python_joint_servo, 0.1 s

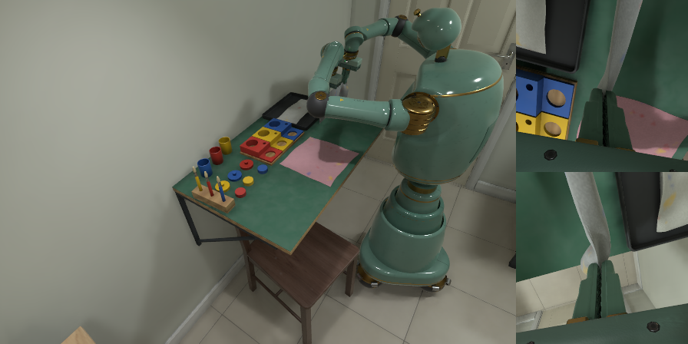R joints 117 29 -93 103 -115 110 -52, 469 -98 1127, 14 0 -99, 99 1 14, 2. L joints 103 28 -75 103 138 -130 32, 470 99 1128, 14 0 -99, -99 0 -14, 2. Torso joints 336. Base. Camera -110 1219 1782, 52 -55 -65, -79 -61 -12
right.servo_j([2.036, 0.505, -1.620, 1.803, -2.014, 1.924, -0.909])
right.gripper.move(0.002)
left.servo_j([1.791, 0.485, -1.314, 1.797, 2.412, -2.275, 0.567])
left.gripper.move(0.002)
torso.move(0.336)
base.move(0.000, 0.000, 0.000)

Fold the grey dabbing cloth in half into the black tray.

right.servo_j([2.036, 0.499, -1.625, 1.781, -2.019, 1.917, -0.923])
right.gripper.move(0.000)
left.servo_j([1.784, 0.480, -1.307, 1.784, 2.387, -2.277, 0.553])
left.gripper.move(0.000)
